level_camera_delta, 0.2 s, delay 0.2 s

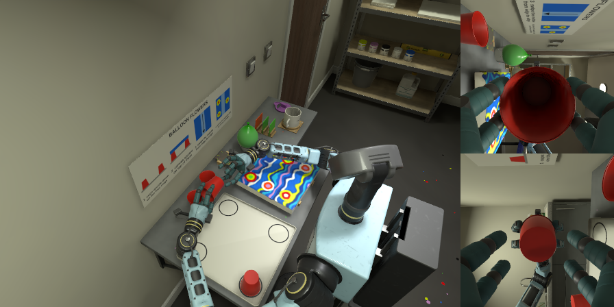R -29 889 750, -73 0 -69, 0 100 0, 62, tips 18 -39 131, 19 39 131, -19 39 131, -19 -39 131. L -89 890 666, 28 0 96, 0 -100 0, 55, tips 19 36 131, 19 -36 131, -19 -35 131, -19 36 131. Base. Camera 1095, 0 71 70, 100 1 0

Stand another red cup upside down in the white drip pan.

R492501490501497500493t500505500i500495500m500496500r500505500 L500501500500500500485t500497500i500507499m500507499r500492499 B500500500
